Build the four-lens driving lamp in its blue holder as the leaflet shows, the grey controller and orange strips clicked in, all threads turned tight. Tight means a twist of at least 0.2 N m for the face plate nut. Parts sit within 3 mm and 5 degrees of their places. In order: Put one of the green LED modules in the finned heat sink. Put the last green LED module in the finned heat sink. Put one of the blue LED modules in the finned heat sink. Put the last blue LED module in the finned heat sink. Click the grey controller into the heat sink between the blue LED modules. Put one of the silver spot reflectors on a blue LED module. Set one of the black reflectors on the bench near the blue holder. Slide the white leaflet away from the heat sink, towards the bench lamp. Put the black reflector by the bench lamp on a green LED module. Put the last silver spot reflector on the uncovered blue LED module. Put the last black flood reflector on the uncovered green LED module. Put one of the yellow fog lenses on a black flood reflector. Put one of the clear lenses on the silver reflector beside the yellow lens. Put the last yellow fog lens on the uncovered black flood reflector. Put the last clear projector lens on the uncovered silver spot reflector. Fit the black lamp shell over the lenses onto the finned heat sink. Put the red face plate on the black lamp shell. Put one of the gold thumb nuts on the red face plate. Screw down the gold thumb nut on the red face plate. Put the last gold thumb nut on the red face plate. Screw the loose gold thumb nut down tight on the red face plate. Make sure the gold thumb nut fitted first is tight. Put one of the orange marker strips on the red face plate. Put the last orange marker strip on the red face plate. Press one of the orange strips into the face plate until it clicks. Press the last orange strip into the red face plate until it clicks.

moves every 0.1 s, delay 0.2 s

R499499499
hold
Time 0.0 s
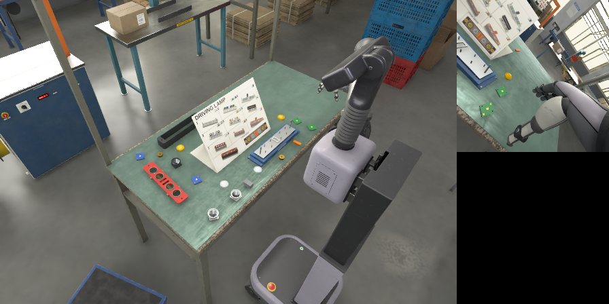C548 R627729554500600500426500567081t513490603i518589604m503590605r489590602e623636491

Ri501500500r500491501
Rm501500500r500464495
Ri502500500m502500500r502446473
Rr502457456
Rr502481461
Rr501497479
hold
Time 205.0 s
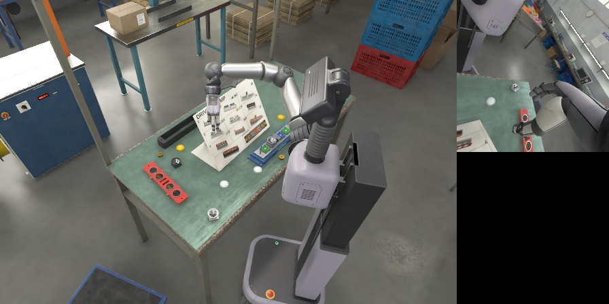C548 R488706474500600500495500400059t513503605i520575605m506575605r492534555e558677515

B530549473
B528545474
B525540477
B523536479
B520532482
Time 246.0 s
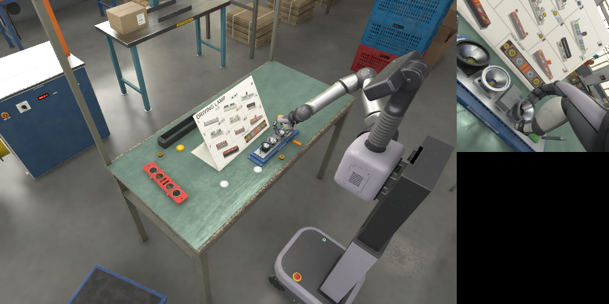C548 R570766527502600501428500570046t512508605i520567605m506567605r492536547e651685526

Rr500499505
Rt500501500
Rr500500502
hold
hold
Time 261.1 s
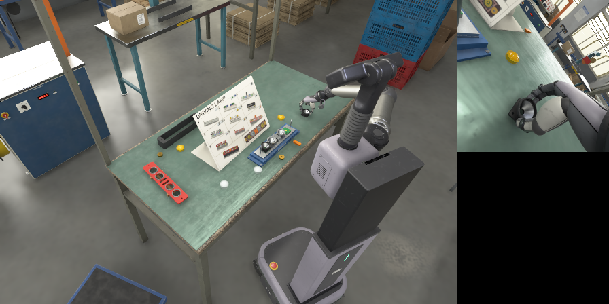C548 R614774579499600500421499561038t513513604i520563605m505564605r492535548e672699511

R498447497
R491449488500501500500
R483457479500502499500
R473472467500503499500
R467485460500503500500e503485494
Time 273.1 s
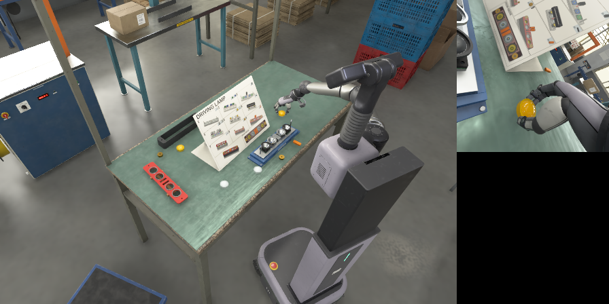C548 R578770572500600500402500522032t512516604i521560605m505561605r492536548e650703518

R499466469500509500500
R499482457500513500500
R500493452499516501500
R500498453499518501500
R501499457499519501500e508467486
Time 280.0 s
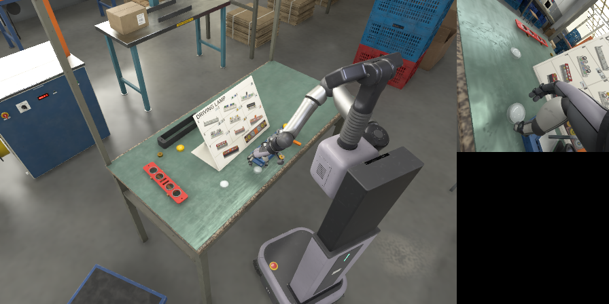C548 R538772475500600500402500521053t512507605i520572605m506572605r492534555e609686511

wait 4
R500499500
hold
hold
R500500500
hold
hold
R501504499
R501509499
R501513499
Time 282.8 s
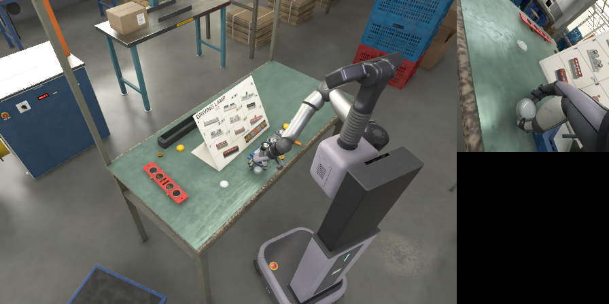C548 R538780475500600500402500522036t512514605i520562606m506563605r492534555e608693512

Rt501512498i500495499m500496499r500500499
Rt502523495i499491498m499492497r500500497
Rt503529492i499487497m499488496
Rt502527492i498487496m499488495
Rt502527492i498484496m500486495r500500498
Rr500500498
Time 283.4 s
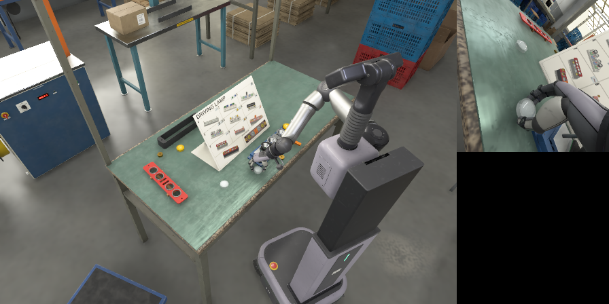C548 R538780475500600500402500522032t513516604i520561606m505561605r492534553e608693512

Rr500500498
hold
Rt503528491i498486496r500500498
R500499500
R500495500
R500489500i498485496r500501498
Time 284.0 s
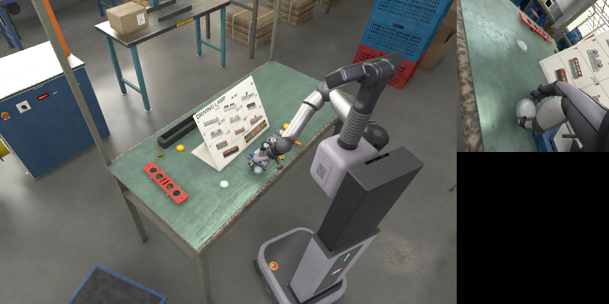C548 R538780475500600500402500522032t512516605i520561605m505561605r492534549e608693512

R500477499
R500465499
R500454499
R501448501r500501500
R507450510500503500500
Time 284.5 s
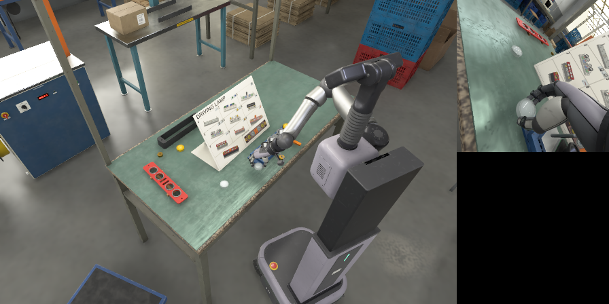C548 R539771476500600500402500521032t512516604i520561605m505561605r492535547e609687511

R514457521500507500500
R522472534500510500500
R526485543500512500500
R529495547500514499500
R530499548500514499500
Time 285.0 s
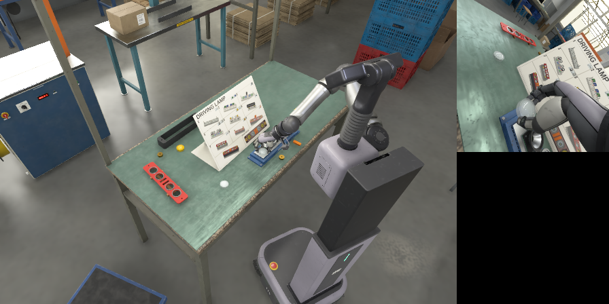C548 R544753484500600500404499529032t512516604i520561605m505561605r492536547e621671509

R530500548500515500500
R530500549500515500500
R530499549500515500500
R530500548500514499500
R530501548500514499500
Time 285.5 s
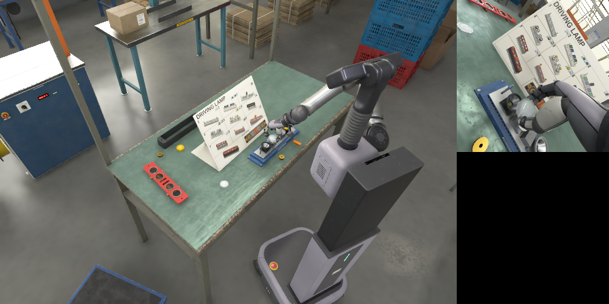C548 R557753505499600500413500549032t512516604i520561605m505561605r492536547e639671511

R529504545501513500500
R523513538500511500500
R517522527500508500500
R509524515500505500500
R504519507
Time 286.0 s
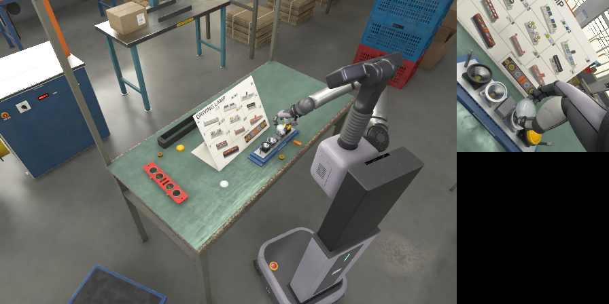C548 R569755524499600500424500565032t512516604i520561605m505561605r492536547e652673511

R501511501
hold
hold
R499499499
hold
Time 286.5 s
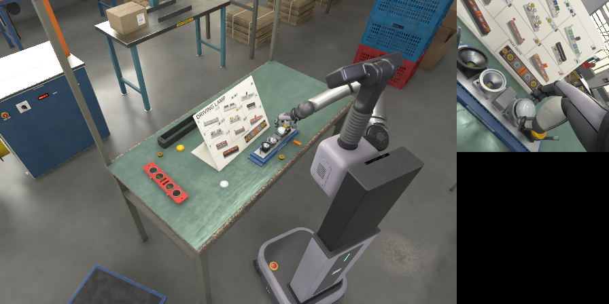C548 R571762527499600500426500567032t512516604i520561605m505561605r492536547e653678513

hold
hold
R499499499
hold
hold
R499499499
hold
hold
R499501499499500500500
R499503499
R499505499
R499506499
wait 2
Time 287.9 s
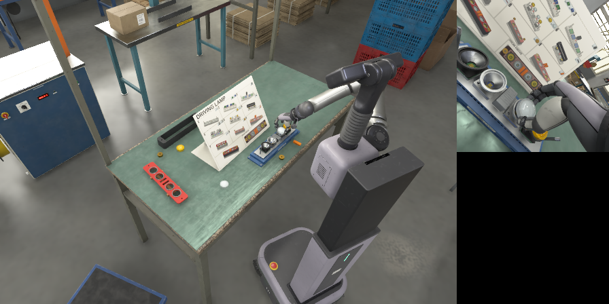C548 R570763527499600499426500567032t512516604i520561605m505561605r492536547e652679513

hold
Rt501521494i499488497m500490497
Rt500507499i500496499m500497499
Rt500499500i500501500m500501500
Rt500498500i499503500m500502500
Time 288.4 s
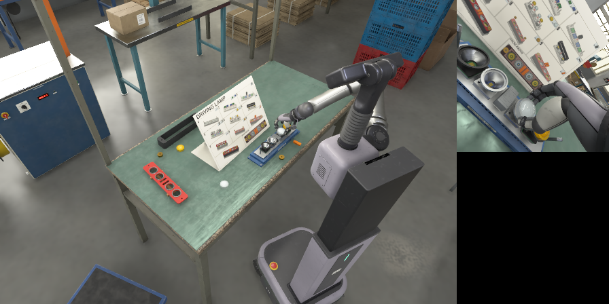C548 R570764527499600499426500567032t512516604i520560605m505561605r492536547e652679514

Rt500498500i499504500m500504500
Rt500497500i500504500m500505500
Rt500493500i500507500m500510501r500499504
Rt500495500
Rm500504500r500499505
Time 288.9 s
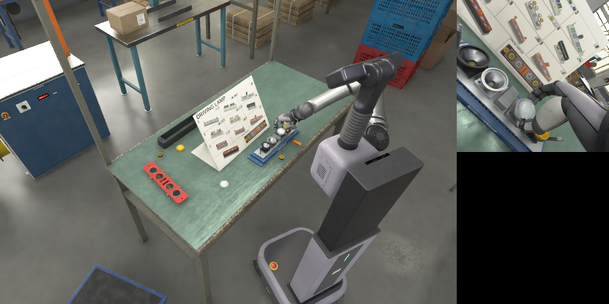C548 R570764527499600499426500567041t512512605i520565605m505565605r492536547e652680514

Rt501500500i500501500m500499500r500499504
Rm500499500r500499504
Rm500499500
hold
hold
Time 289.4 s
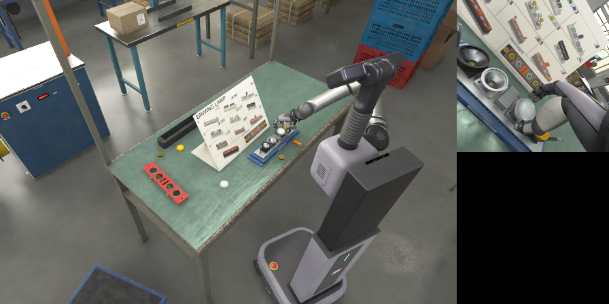C548 R570764527499600499426500567050t513508605i520570605m505570605r492534555e652680514

R499493499
R500484499
R501469498501502499500
R504457495501504499500
R511460488501510499500
R519472480500516500500
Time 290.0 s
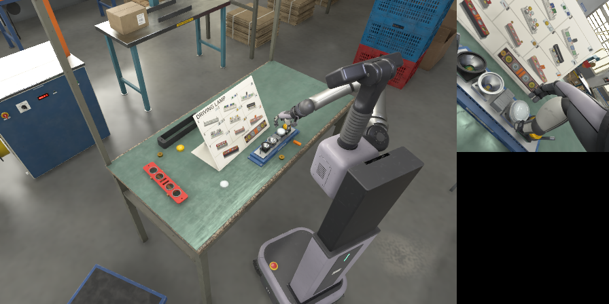C548 R571758527500600499427500568049t513508605i520570605m505570605r492534555e653676512

R522486477500521500500
R520494478500523500500
R515498481501522499500
R511500484500520499500t500498500i500502500m500502500
R507500488500516499500
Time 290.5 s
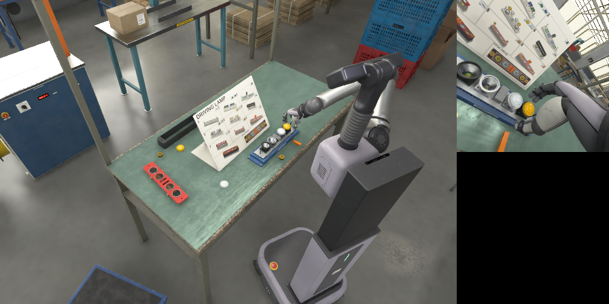C548 R579748519499600500447500585049t513508605i520570605m505570605r492534555e658669507

R504500492500511500500
hold
hold
hold
R499499499500500499500
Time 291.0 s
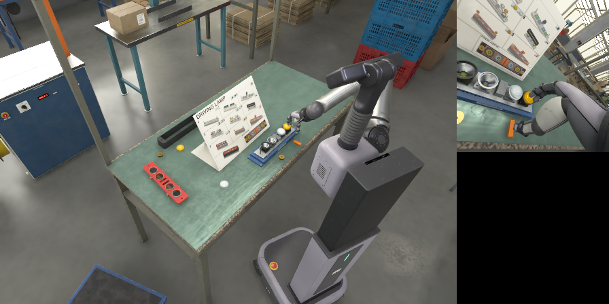C548 R581748515500600500464500593053t513507605i520572605m505572605r492534555e655667507

hold
hold
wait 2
B501503504
B501508513
R498500499 B502513523
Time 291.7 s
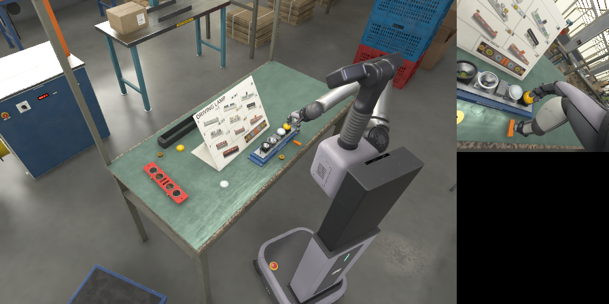C548 R581748515500600500464500593053t513507605i520572605m505572605r492534555e655667507

B503519532
B504524540
B504529549
B504534557
B504538564
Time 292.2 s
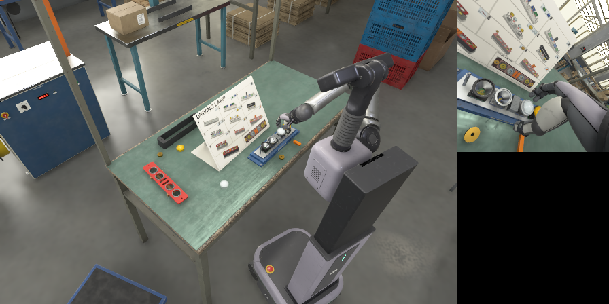C548 R565748510500600500455500590053t513506605i520572605m505572605r492534555e639667508

B504542569
B504544575
B505547579
B505549582
B505550584
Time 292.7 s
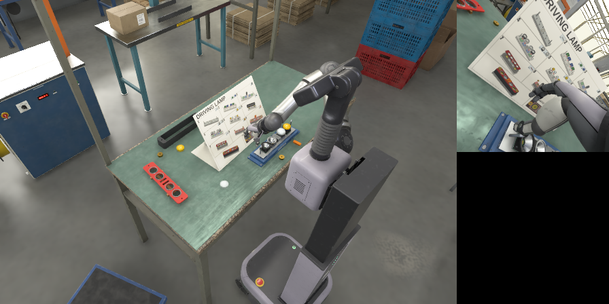C548 R526748489500600500436500577053t513507605i520572605m505572605r492534555e598667505

B505550585
B505550585
B505550583
B504548581
B504546578
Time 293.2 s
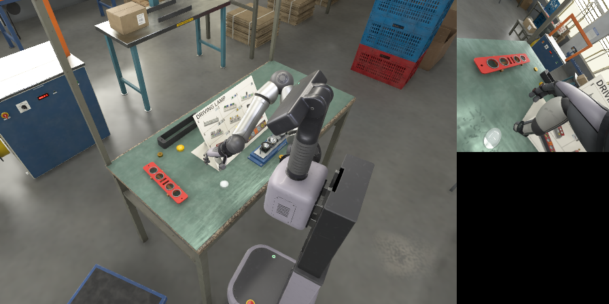C548 R484748450500600500416500554053t513506605i520572605m505572605r492534555e548667486

B504543573
B505540567
B505536561
B504532554
B503527546
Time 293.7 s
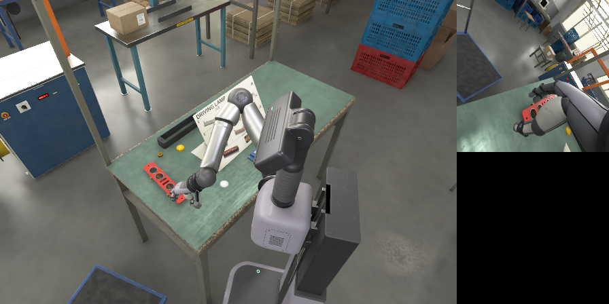C548 R458748405500600500404500529053t513506605i520572605m505572605r492534555e510667458

B503522537
B503517528
B502511519
B501505510
hold
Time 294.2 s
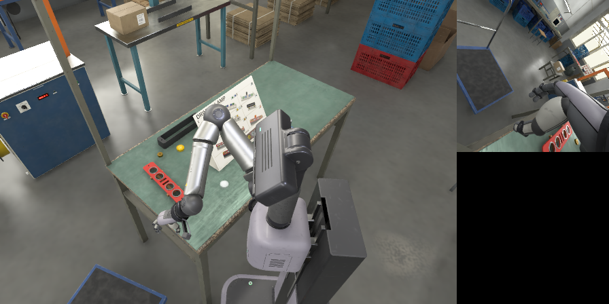C548 R449748376500600501401500513053t513506605i520572605m505572605r492534555e492667437

hold
hold
hold
hold
hold
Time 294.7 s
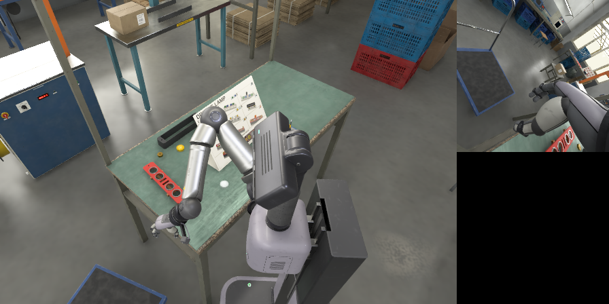C548 R448748374500600500401500511053t513506605i520572605m505572605r492534555e490667435

hold
R500500504500502500500
R499500511500505500500
R498500525500510500500
R497500537500515500500
R497500547500519500500
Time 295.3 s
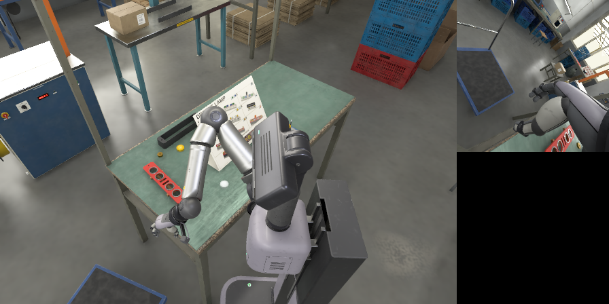C548 R448748375500600500401500514053t513506605i520572605m505572605r492534555e491667436

R496500553500521500500
R496501555501522500500e527516528
R496501556501522500500
R496501556501523500500
R496501556501523500500
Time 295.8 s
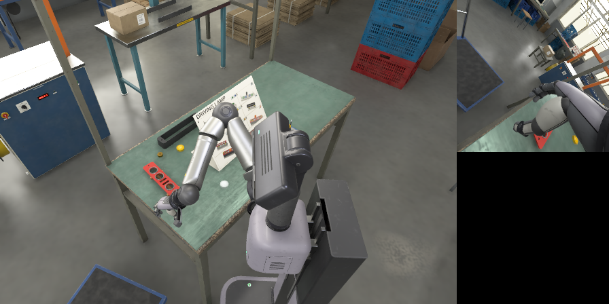C548 R446749395500600499408500539053t513506605i520572605m505572605r492534555e501671446

R496501556501523500500
R496501556501522500500
R495500556500522500500e522520515
R495500556500523500500e519520513
R496501556501523500500e515519510
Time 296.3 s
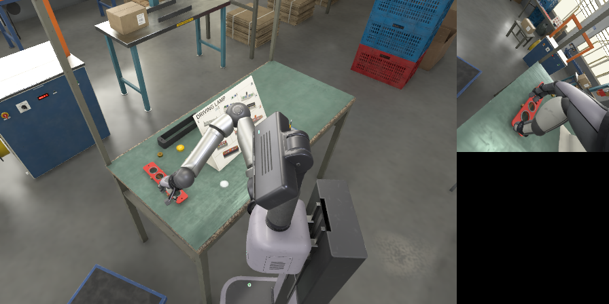C548 R444749420500600500426500568053t513506605i520572605m505572605r492534555e512679455

R496501556501523500500
R496501556501523500500
R495500556501522500500
R496500553501521500500
R496500548501519500500
